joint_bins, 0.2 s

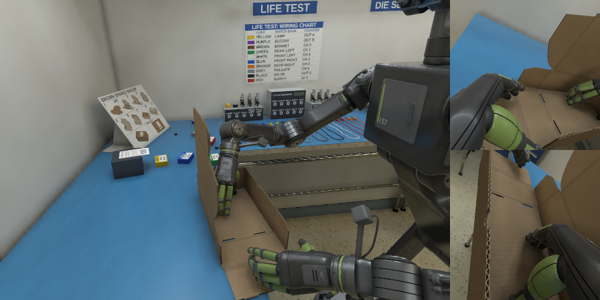R joints 50 15 -40 74 63 -76 -37, 551 -29 916, 2 2 -100, 31 95 2, 96, tips 15 -12 123, 21 106 124, 5 105 125, -13 107 122, -27 102 104. L joints 3 63 -23 110 99 -16 30, 465 221 952, 18 -89 -43, -98 -19 -1, 96, tips 15 12 123, 21 -106 124, 4 -106 125, -13 -106 122, -28 -104 102. Torso joints 462. Base. Camera 589 655 1365, -4 -93 -38, -100 6 -4

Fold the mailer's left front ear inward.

128 128 128 128 128 128 128 255 128 128 128 128 128 128 127 129 128 128 128 128 128 128 128 140 126 112 130 98 134 158 254 128 128 128 128 128 128 128 128 128 128 128 128 128 128 128 128 128 128 128
